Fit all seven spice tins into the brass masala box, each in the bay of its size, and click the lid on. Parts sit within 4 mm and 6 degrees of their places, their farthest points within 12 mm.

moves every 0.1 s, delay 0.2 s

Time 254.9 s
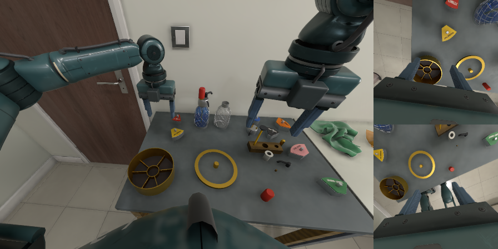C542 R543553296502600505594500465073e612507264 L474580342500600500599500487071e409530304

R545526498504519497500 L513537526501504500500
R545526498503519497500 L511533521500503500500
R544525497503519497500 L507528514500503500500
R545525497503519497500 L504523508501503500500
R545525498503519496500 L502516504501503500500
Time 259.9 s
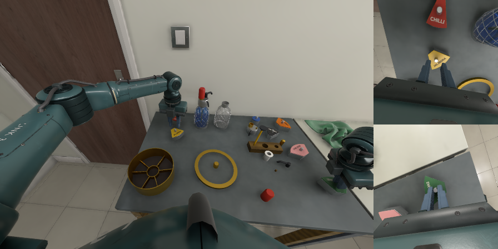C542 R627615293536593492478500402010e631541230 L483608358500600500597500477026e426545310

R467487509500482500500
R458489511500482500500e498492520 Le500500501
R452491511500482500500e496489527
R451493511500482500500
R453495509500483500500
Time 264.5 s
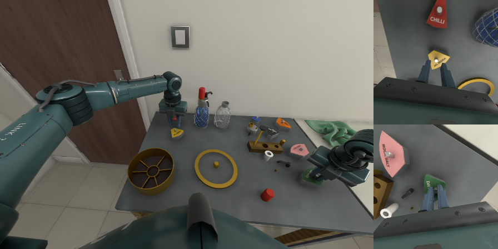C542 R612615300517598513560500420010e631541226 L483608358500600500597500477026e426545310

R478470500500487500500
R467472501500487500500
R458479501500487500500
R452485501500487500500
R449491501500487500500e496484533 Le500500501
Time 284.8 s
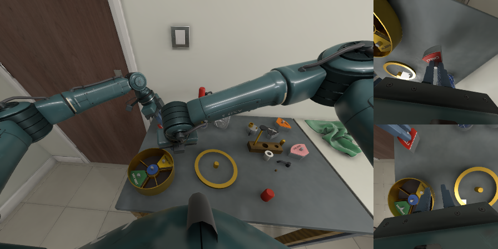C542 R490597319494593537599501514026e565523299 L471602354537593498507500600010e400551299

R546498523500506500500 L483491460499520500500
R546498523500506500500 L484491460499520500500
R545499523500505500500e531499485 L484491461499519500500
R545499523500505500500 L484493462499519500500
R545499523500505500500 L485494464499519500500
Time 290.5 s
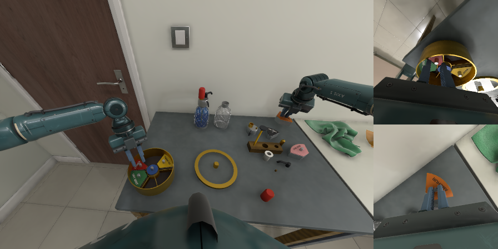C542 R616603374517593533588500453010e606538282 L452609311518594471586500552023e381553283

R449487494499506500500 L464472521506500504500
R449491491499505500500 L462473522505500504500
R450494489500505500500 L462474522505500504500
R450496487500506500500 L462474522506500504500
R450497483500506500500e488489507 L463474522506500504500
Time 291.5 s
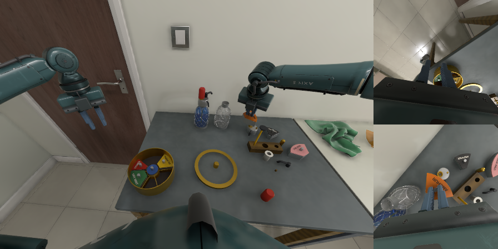C542 R565593361524593529577500437010e598523286 L416582332506599491585500552026e374541275

R456500472500506500500 L491507506505500503500
R457500471500506501500 L497507502503500502500
R457500470500505501500 L499505500502500501500
R457499470499505500500
R457500470499506500500e470493510 L500500500
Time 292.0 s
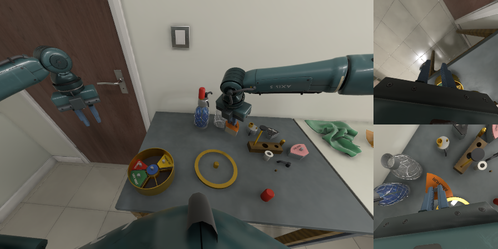C542 R541593345527593527570500428010e588520291 L410583336501600499585500552026e373541273

R457500470500506500500
R458500470500505500500
R457500470500505500500
R457501471500506500500
R457501471500506500500
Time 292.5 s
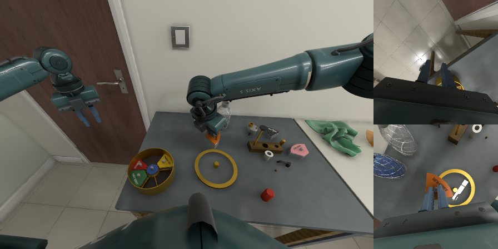C542 R518593329529593523562500422010e573517296 L410583336500600500585500552026e372541272

R457501471500505500500
R456501472500505500500
R456502472500506500500
R456503473500506501500
R460505475500505501500
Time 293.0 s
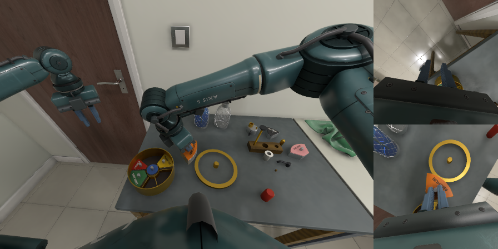C542 R494593313532593520554500416010e551518299 L410583336500600500586500552026e372541272

R465506479500505500500
R472508483500505500500
R479509487500505500500
R488508493500504500500
R494506498500503500500
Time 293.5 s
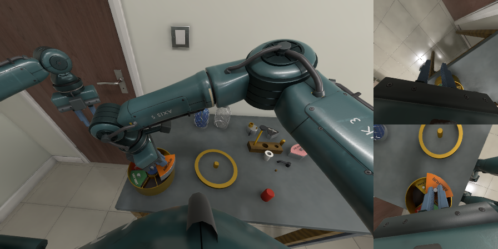C542 R476596301534593517545500411010e531522296 L410583336500600500586500552026e372541272

R498504500
hold
hold
hold
hold
hold
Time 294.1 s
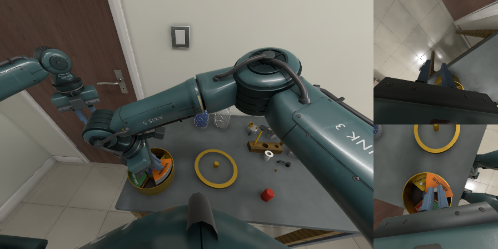C542 R473599300534593515542500409010e527525295 L410583336500600500586500552026e372541272

hold
R500502502
R500506503500501500500
R500511502
R500516501
R501519500
R502519499
R502516499
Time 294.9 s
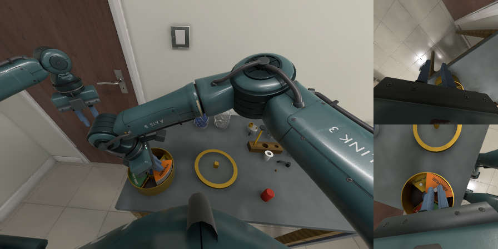C542 R473603301534593515541500409010e526527296 L410583336500600500586500552026e372541272

R501513499e500512502
R500512500e501513502
R500511501e502514502
R500510501e501510501
R500508500
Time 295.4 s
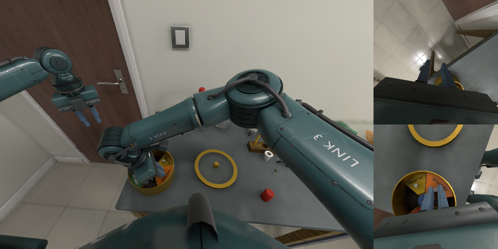C542 R474612301534593515541500409010e526533296 L410583336500600500586500552026e372541272

hold
hold
hold
R500501500500500500513
hold
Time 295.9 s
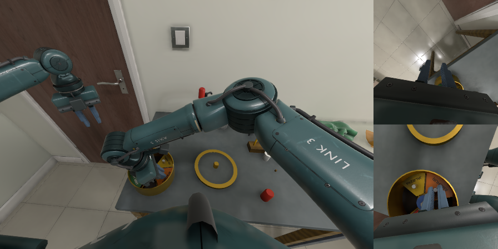C542 R474615301534593515541500409010e525536297 L410583336500600500586500552026e372541272

hold
hold
R500498500
R500494500
R501486500500500501500
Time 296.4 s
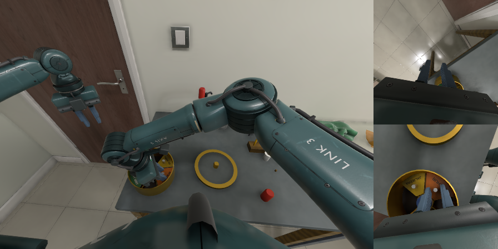C542 R474615301534593515541500409023e526537297 L410583336500600500585500552026e372541272

R504478500499499503500
R512473502499499503500
R524471505498500503500
R535475507498500503503
R543483508499500502500
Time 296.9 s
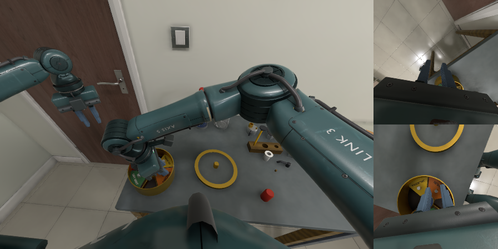C542 R477605301531594515542500409023e531531298 L410583336500600500586500552026e372541272

R547490508499500502500
R549493509498500502500
R550495510498500503500
R550497509499500503500
R549498509499500502500
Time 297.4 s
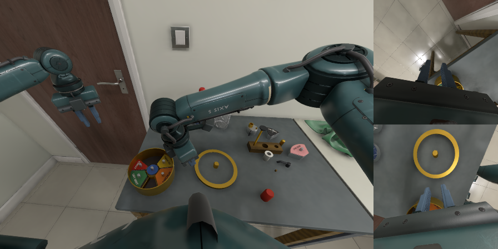C542 R501598306526596512542500409026e557524300 L410583336500600500586500552026e372541272

R549499509498499502500
R549499509498499502500
R549499509499500502500
R549500510499500503500e544500474
R549500510498500503500
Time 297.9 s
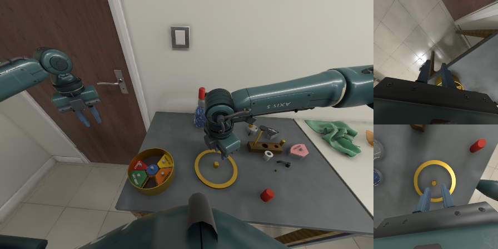C542 R528597311521597510543500410026e586524293 L410583336500600500586500552026e372541272

R549499509498500502500
R549500509499500502500
R549501509499500503500
R549501509499500503500
R548500509498500502500
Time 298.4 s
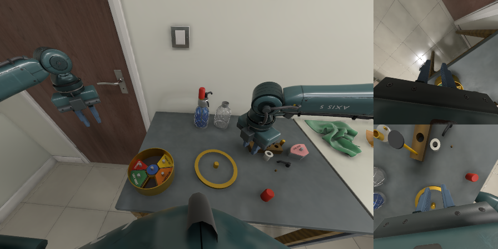C542 R555597317516598508543500410026e609525277 L410583336500600500586500552026e372541272

R548500510498499502500
R549501510499499503500e516503474
R549502510499500503500e514504476 Le499497501
R549501510499500502500e510506482
R549502509498500502500e508506485
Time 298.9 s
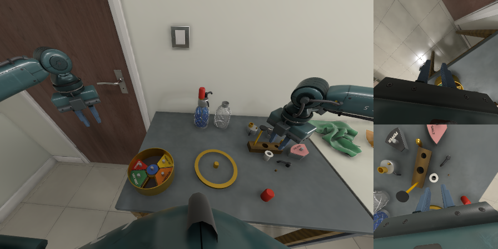C542 R581597322510599505544500410026e621529262 L410583336500600500586500552026e372541272

R548503509499500503500e506505488
R548506510499499503500
R544509509499499502500
R539511508499500502500
R530513506499500502500
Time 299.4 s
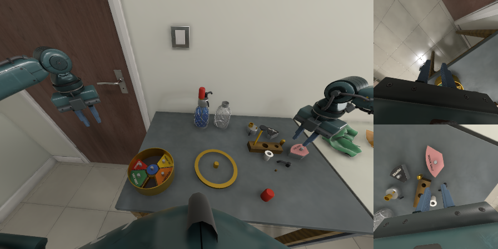C542 R607599327505600503544500410026e625532254 L410583336500600500586500552026e372540272

R520516504499500502500
R511515503499499502500
R505511501499500502500
R502506501500500501500
hold
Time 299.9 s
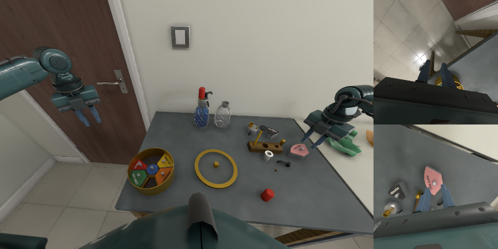C542 R619607330501600500545500411026e625536255 L410583336500600500585500552026e372540272

hold
hold
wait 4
R499506501
R497511502
R497516503
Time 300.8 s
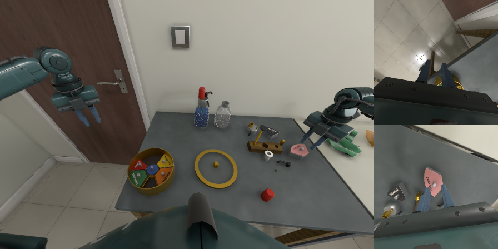C542 R620608330500600500545500410026e625536255 L410583336500600500586500552026e372540272

R499518502
R500516501
R500511500
R500505500
hold
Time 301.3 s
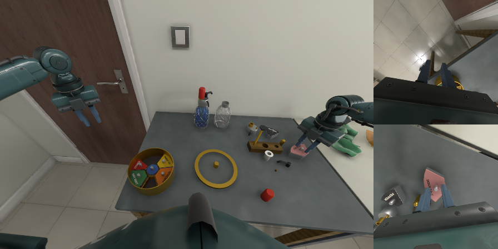C542 R619615331500600500545500410026e624539258 L410583336500600500586500552026e372540272

hold
R500500500500500500474
hold
hold
hold
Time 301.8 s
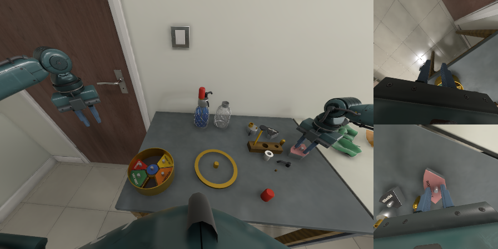C542 R619617331500600500545500410019e624539258 L410583336500600500586500552026e372540272

hold
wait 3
R499495500
R499489499
R498479497500501500500
R495471494
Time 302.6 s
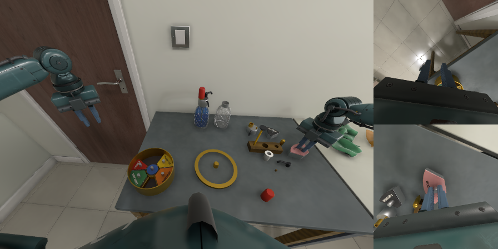C542 R618615330500600500545500411010e624539258 L410583336500600500586500552026e372540272

R489464486500502500500e506486484
R483462476
R476467467500502500500
R470475462499502500500
R466482459499502500500
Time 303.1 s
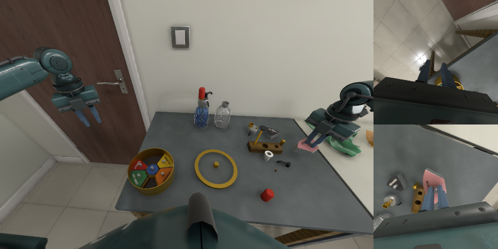C542 R613599323500600501542500409010e627534250 L410583336500600500586500552026e372540272

R463488459
R459492462500502501500
R455493465
R452495470499502500500
R449497476499502500500
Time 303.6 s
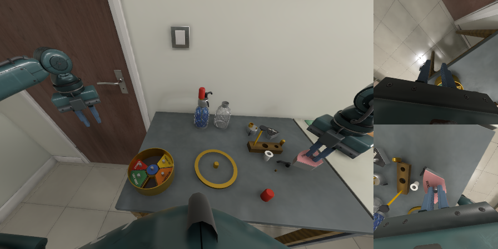C542 R593591302500600501539501408010e630536236 L410583336500600500586500552026e372540272

R446498484e493487528
R444498491500501501500e487481539
R443498499500502501500
R443499505500502500500
R443499510499502500500
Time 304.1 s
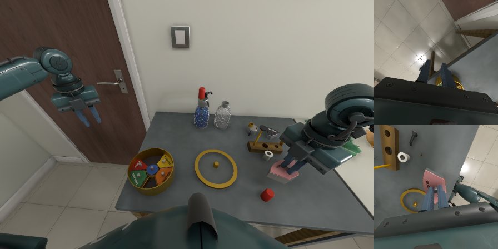C542 R565589293501600500536500407010e628530246 L410583336500600500586500552026e372540272

R444499513499502501500
R444499516500502501500e457486550
R444500518e453487546
R444500519501502501500e450491541
R445500519e450496535
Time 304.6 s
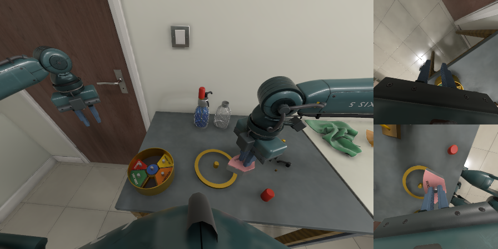C542 R536588299501600500533499406010e609522275 L410583336500600500586500552026e372540272

R445500518500502501500e450498530
R445500518
R445501517500502500500
R445502516
R444501515501502501500
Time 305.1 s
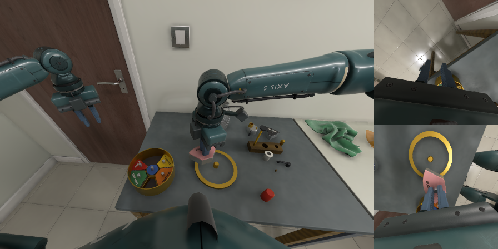C542 R507589308501600500530499405010e582519293 L410583336500600500586500552026e372540272

R443502514
R444505512500502501500
R446507510
R452509508500501501500
R459512507501502501500
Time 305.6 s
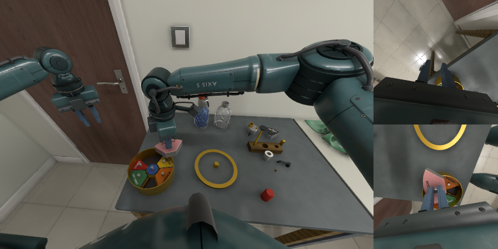C542 R477591315501600499526499404010e553523300 L410583336500600500586500552026e372540272

R470516505
R480517504500502500500
R490513502
R496509501
hold
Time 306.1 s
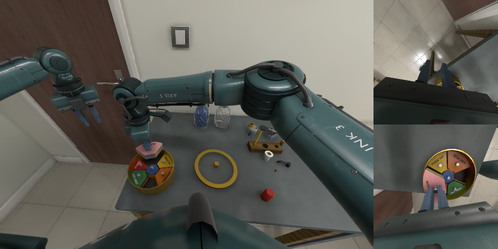C542 R460598318501600500523500403010e533530298 L410583336500600500586500552026e372540272

R500502501
hold
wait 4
R500502501500501500500
R500505502
R500511501
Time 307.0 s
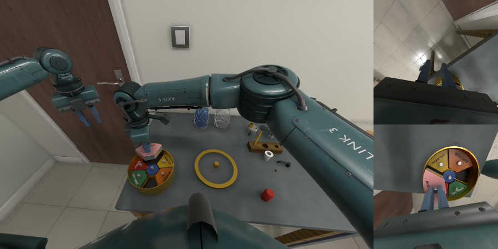C542 R460600318500600500523500403010e532531298 L410583336500600500586500552026e372540272

R500516501
R500519501
R500519502
R500516502
R500513501
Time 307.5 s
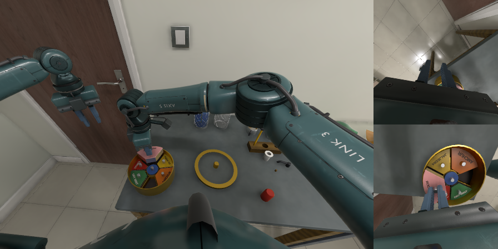C542 R460606318500600500523500403010e531535298 L410583336500600500585500552026e372540272

R500511500
R500510500
R500509500
R500508500
R500505500
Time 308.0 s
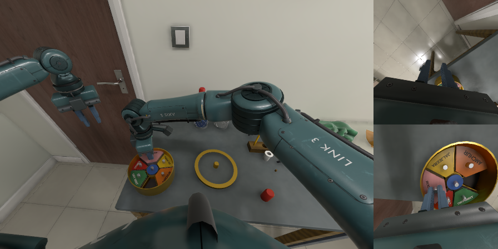C542 R460614319500600500523500403010e530539298 L410583336500600500586500552026e372540272

hold
hold
R500501500500500500515
hold
R500501500
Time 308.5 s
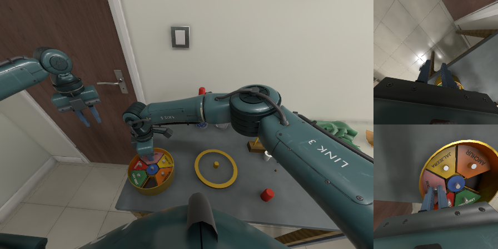C542 R460616319500600500523500403011e530540298 L410583336500600500586500552026e372540272

hold
R500499500
R500496500
R501490500
R503481501500498500500
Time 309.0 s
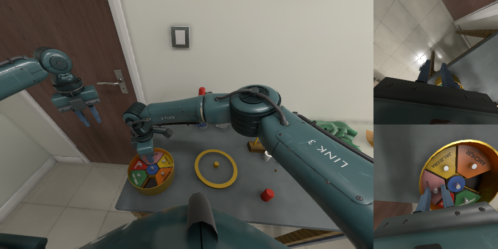C542 R460616319500600500523500403025e530541298 L410583336500600500586500552026e372540272

R507474502500497500500e508482502
R517470506500496500500e519477503
R529471510500496500500
R541477514500497500500
R547485517500497500500
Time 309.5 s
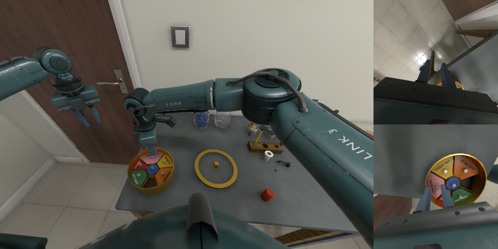C542 R465604321500600500527500404025e535533299 L410583336500600500586500552026e372540272

R550491519499497500500
R551494520499496500500
R551497521500496500500
R550498522500497500500
R550498522500497499500
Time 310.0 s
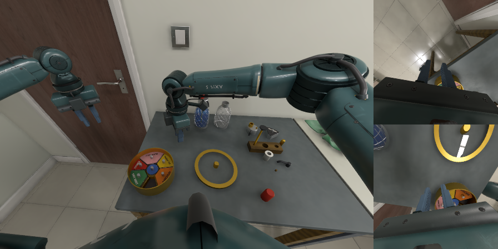C542 R491597331499600500533500406025e557527301 L410583336500600500586500552026e372540272

R550499523500496499500
R549499523500496500500
R549500523499497500500
R550500523500497500500
R550500522500497500500
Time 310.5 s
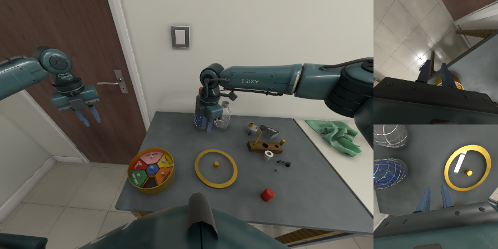C542 R518597343500600500539500408025e576528298 L410583336500600500586500552026e372540272

R551500520500497500500e520500492
R551500518500496499500
R552500516500496499500
R553501514500497500500
R554501511500497500500
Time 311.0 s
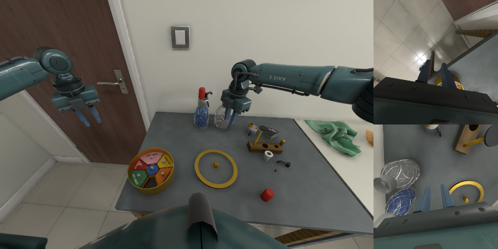C542 R545597354500600500545500411025e588530294 L410583336500600500586500552026e372540272

R554501508500496500500
R554502504500496500500
R554503502501497500500
R553505499501497500500
R550507498500496500500
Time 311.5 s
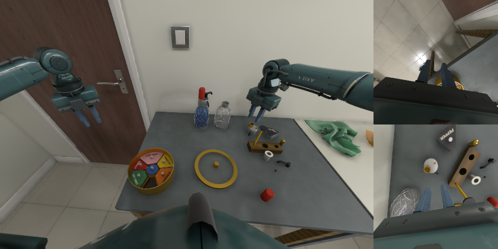C542 R574598359500600500551500414025e598533288 L410583336500600500586500552026e372540272

R544510497500496500500
R537512496500497500500
R527515496500497499500
R517516497500497499500
R509513499500497500500
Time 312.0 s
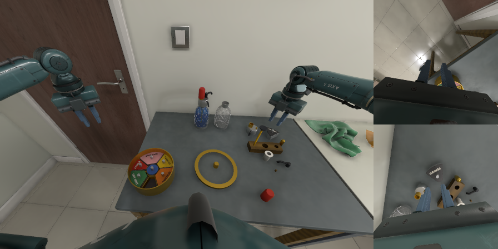C542 R598603357499600500556500417025e605537283 L410583336500600500586500552026e372540272

R504509500500498500500
hold
R500502500
hold
hold
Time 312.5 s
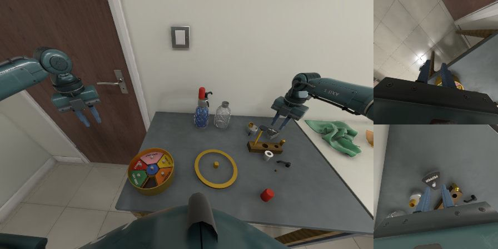C542 R602608357500600500559500419025e606540282 L410583336500600500585500552026e372540272

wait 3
R497505502
R496510503
R496516503
R498517502
R499515501
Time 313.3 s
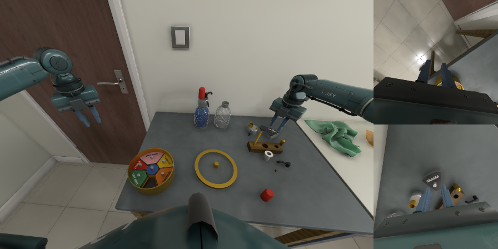C542 R601610357500600500559500419025e605541283 L410583336500600500586500552026e372540272

R499510501
R500505500
hold
hold
R500500500500500500474
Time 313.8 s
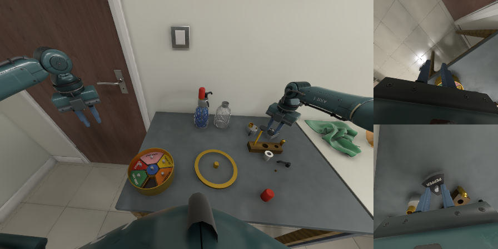C542 R600617358500600500559500420025e603544284 L410583336500600500586500552026e372540272

hold
hold
hold
hold
hold
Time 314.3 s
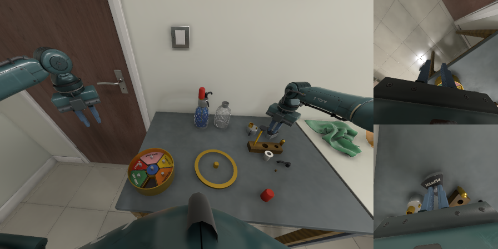C542 R600617358500600500559500420011e604544284 L410583336500600500586500552026e372540272

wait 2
R500496500500501500500
R500491499500504500500
R499481497500510500500e506487496
R497474493500515500500e509481491
R492468483500517500500
R488467472500518500500
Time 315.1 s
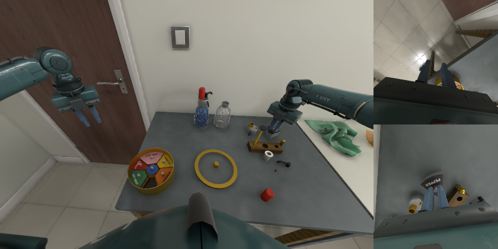C542 R600613357500600500553500415010e605542283 L410583336500600500586500552026e372540272

R484472463500519500500
R480479456499519500500
R477487453499518501500
R475491453500518501500
R472494453499518500500
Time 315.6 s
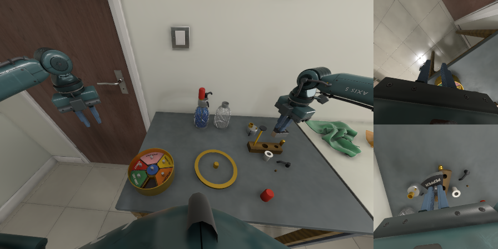C542 R593598342501600500522500403010e616532270 L410584336500600500586500552026e372540272

R469495454499518500500e510496480
R466497457500519500500e506496486
R464498459500519500500e504498491
R461498462499518500500e500496499
R459499465499518501500
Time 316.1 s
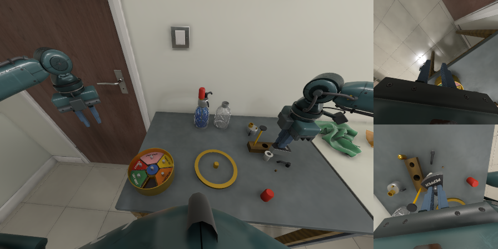C542 R578594317500600501489501401010e623530257 L410583336500600500585500552026e372540272

R456499468500518501500
R454499471500519500500
R452500474500519500500
R451500478500519500500e475488535
R450500481500518501500e467486538
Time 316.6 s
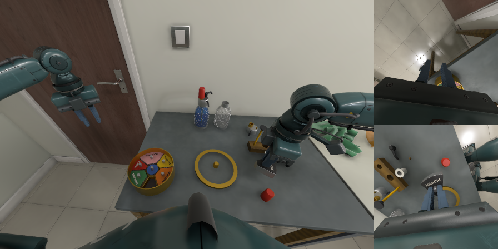C542 R555593299500600500456501410010e620527262 L410583336500600500586500552026e372540272

R449500484500518501500e459487540
R448500488500519501500e454489539
R447500491500519501500
R446500494500519500500
R446500497500519500500
